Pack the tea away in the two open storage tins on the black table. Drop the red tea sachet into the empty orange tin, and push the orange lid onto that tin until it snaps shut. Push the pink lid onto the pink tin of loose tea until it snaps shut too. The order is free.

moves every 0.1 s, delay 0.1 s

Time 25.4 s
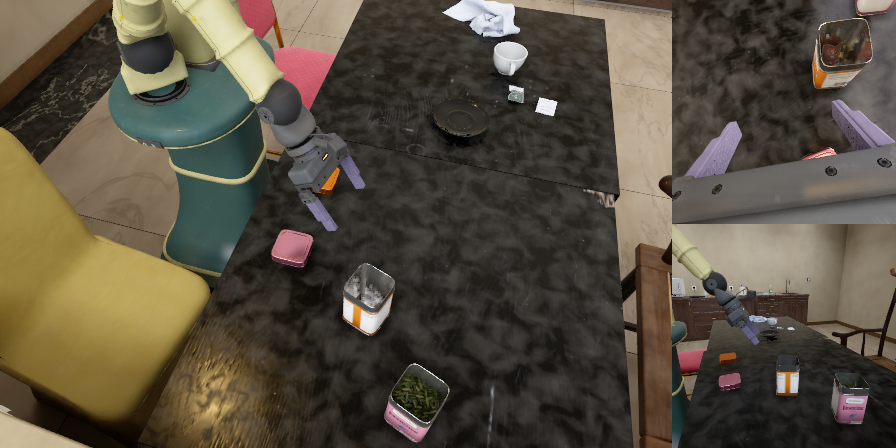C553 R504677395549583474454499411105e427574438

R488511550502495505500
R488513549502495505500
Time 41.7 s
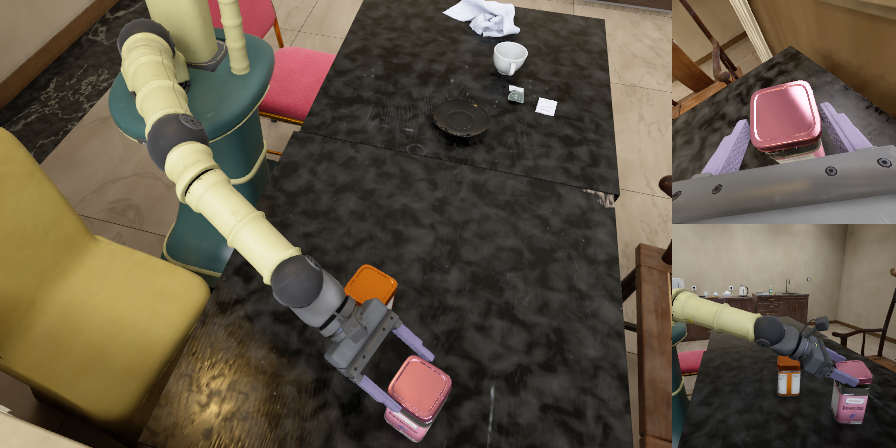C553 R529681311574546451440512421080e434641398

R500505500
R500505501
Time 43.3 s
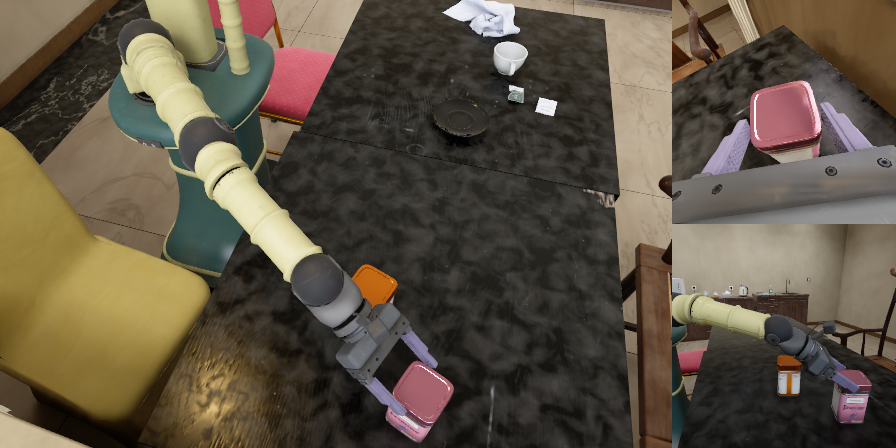C553 R531688311566556450439501421080e444647402

hold
hold
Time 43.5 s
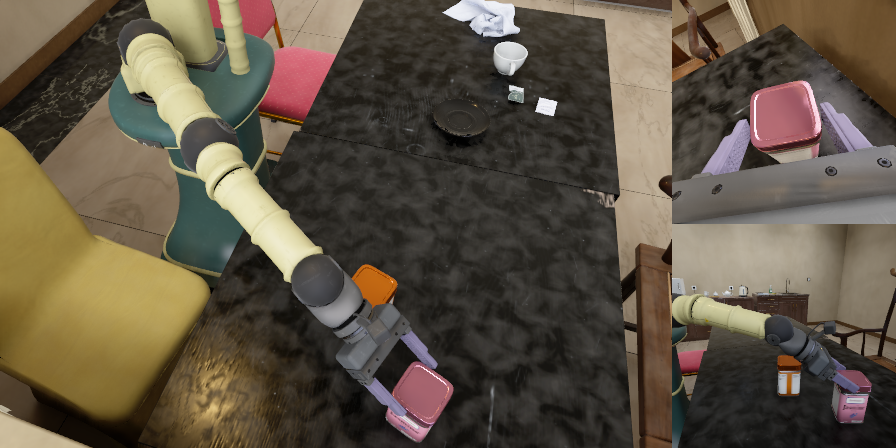C553 R531688311566557450439500421080e445647403

R500501500
R500504500
R500506501
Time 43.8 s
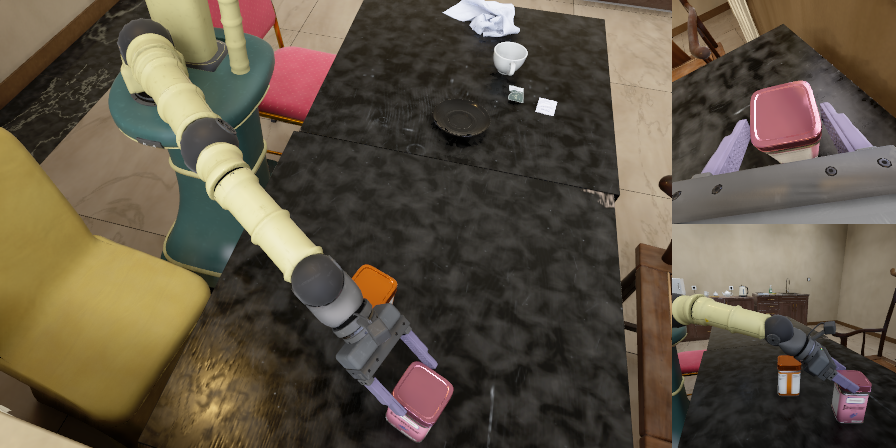C553 R531688311566557450439500421080e445647403

R500505501
R500507501
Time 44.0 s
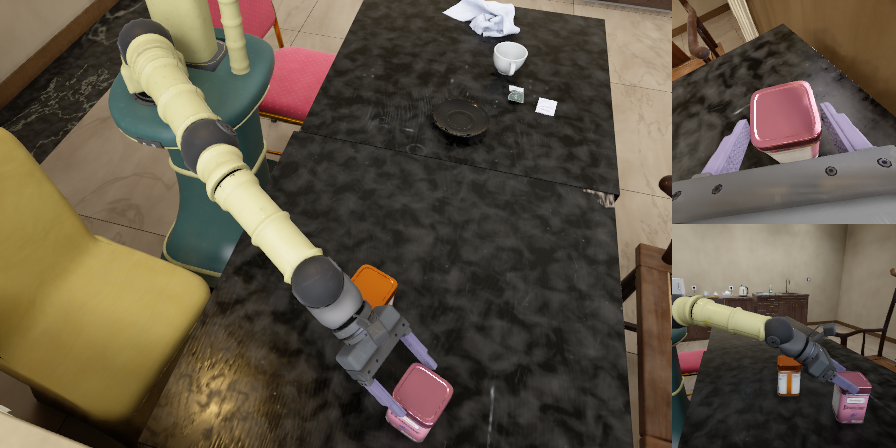C553 R531689311566556450439500421080e445648402

R500510501
R500512501
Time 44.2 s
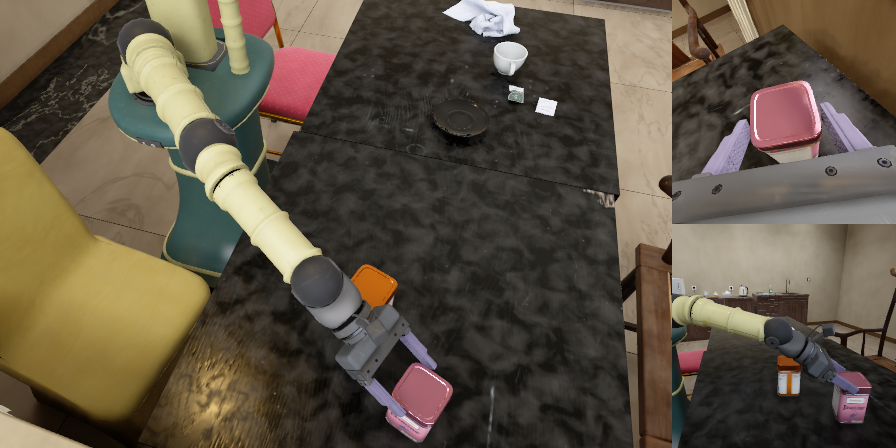C553 R531689311566555449439500421080e444648402

R500514501
R501516500
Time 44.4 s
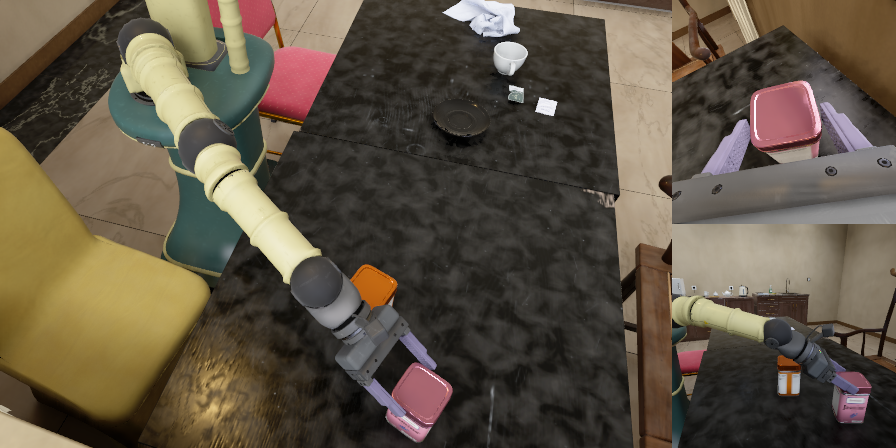C553 R531689311566555449439500421080e444648402

R501519500
R501502499500500500500
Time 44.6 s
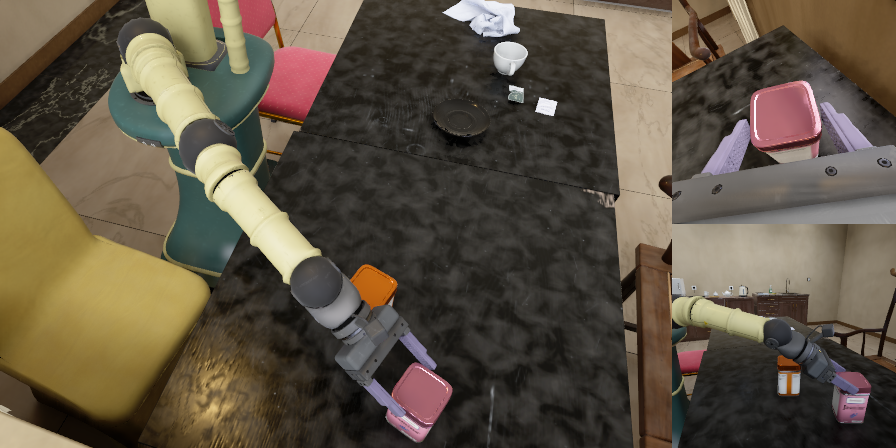C553 R531689311566555449439500421080e445649402

R501502500501500501500
hold
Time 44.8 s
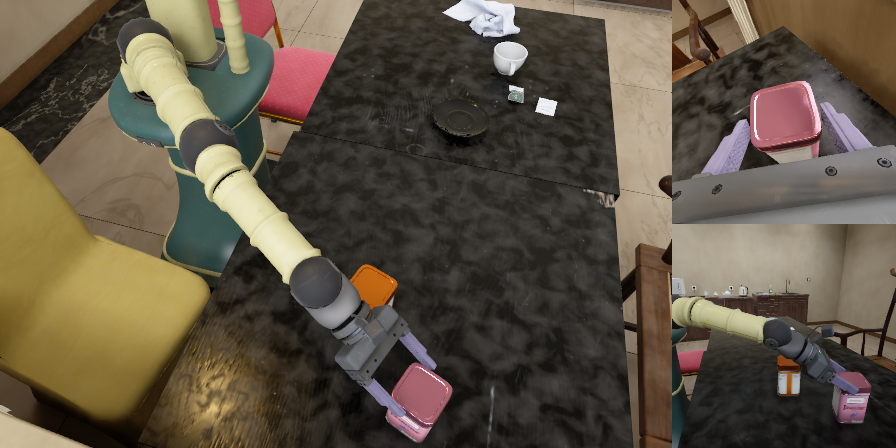C553 R531689311567555449439500421080e444648402

hold
hold
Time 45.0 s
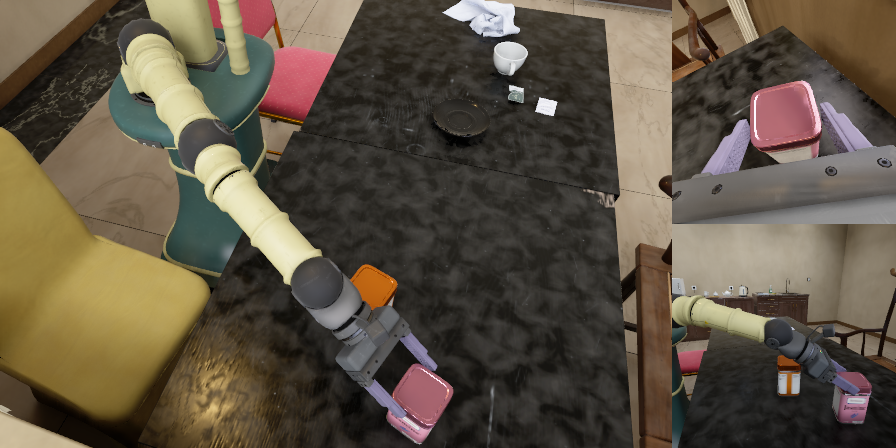C553 R531689311566555449439500421080e444648402

hold
R500502501501499501525
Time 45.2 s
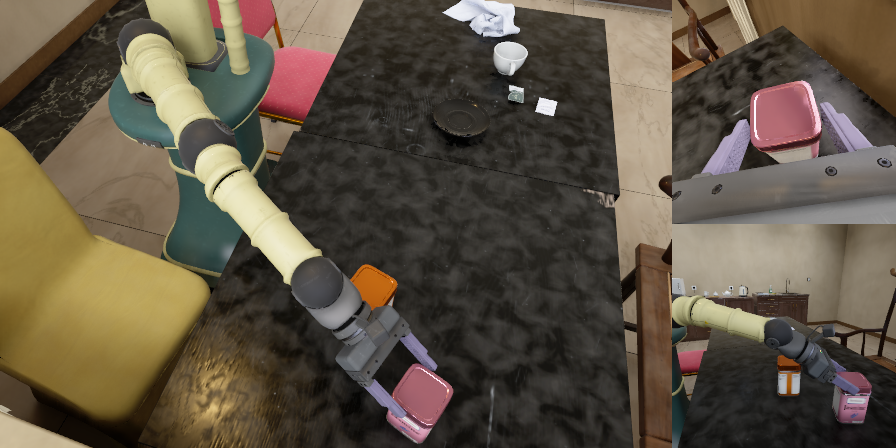C553 R531689311566555449439500421080e444648402

hold
R500502501501500501500
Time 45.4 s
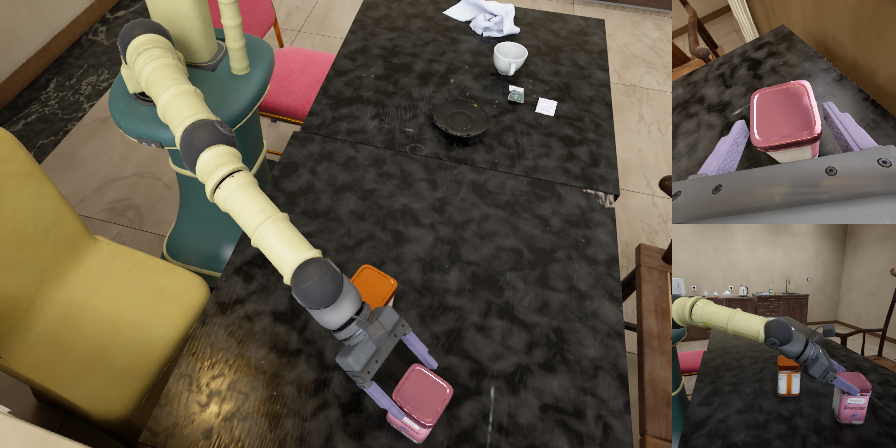C553 R531690311566556450440500420097e444648402

R499499501
R499498501
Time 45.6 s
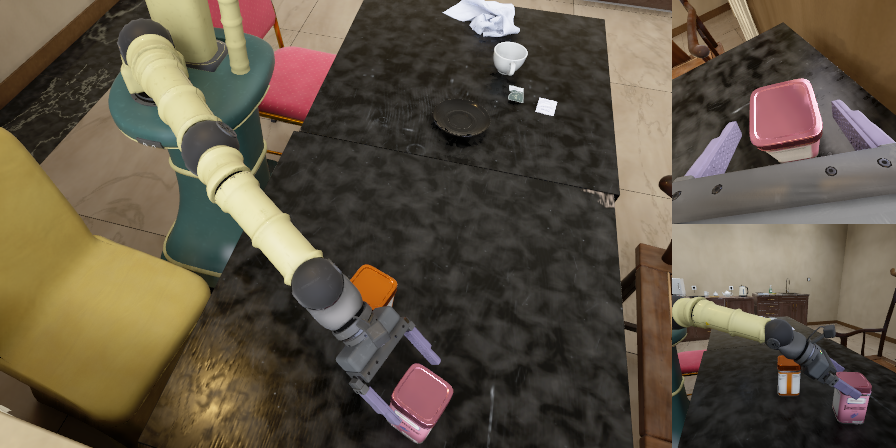C553 R531690311566556450439500420105e445649402

R497488502
R494477505
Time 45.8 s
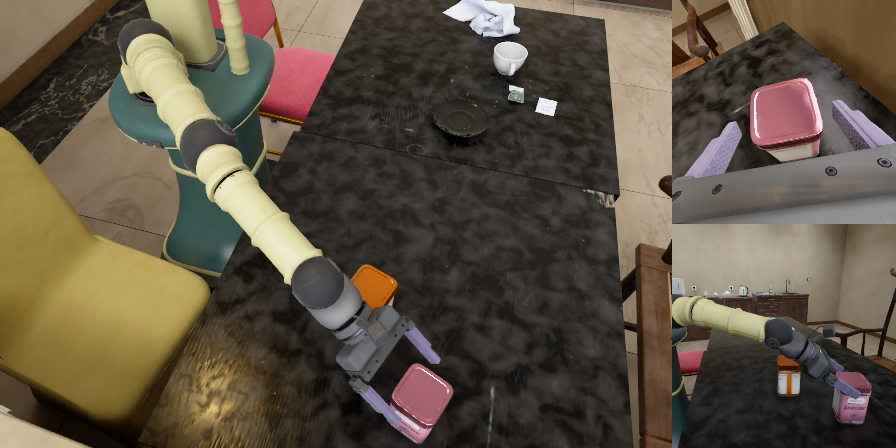C553 R531689311566556450439500420105e445648402

R487467509
R483462513
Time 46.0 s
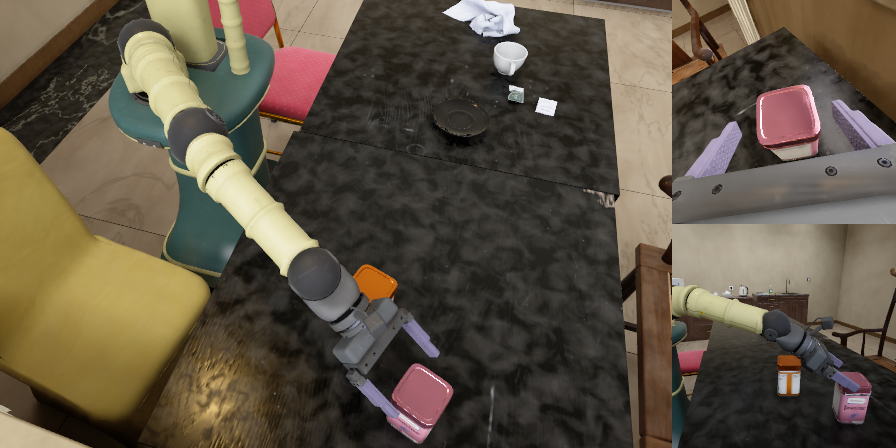C553 R529683313566556450439500420105e441641401

R478460517
R475463520
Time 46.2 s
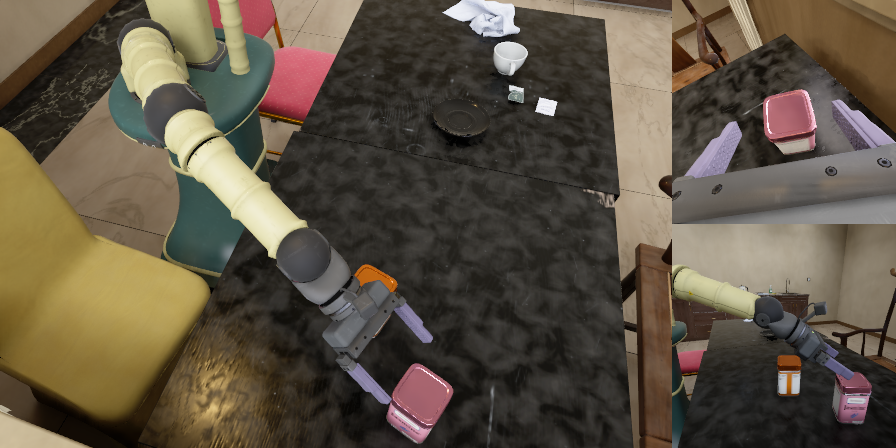C553 R525674316566556450439500421105e436628401

R476470518
R480478515
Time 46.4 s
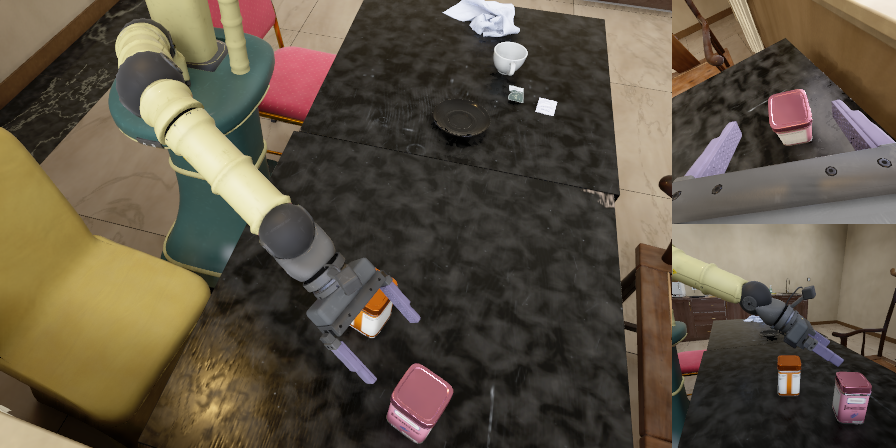C553 R519667320566556449439500421105e429616403

R489487510
hold
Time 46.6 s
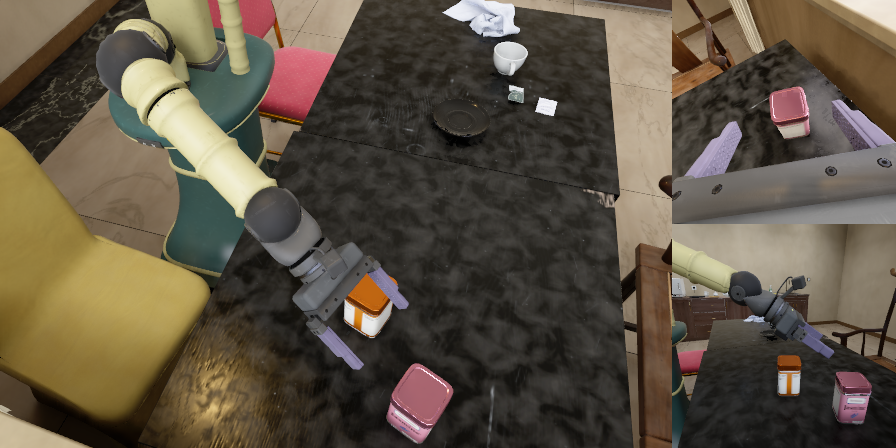C553 R515663323566556450439500421105e424608405

R500500500
hold
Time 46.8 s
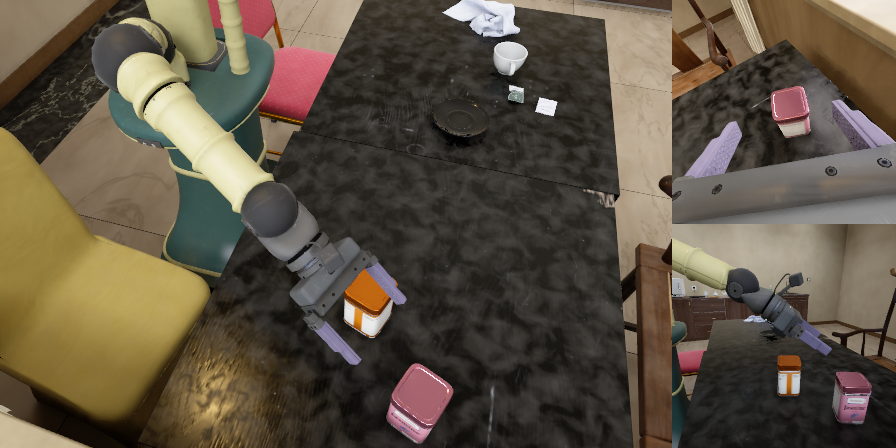C553 R515662323566556450439500421105e423606405

hold
hold
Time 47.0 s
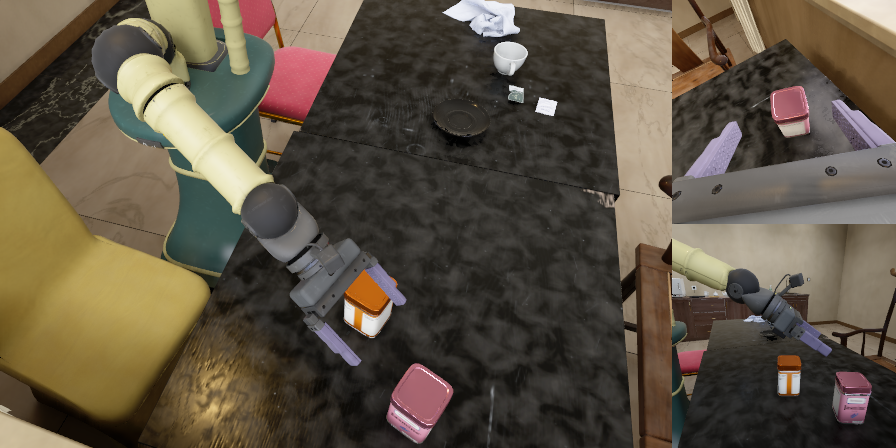C553 R515662323566556450439500420105e423606405

hold
hold
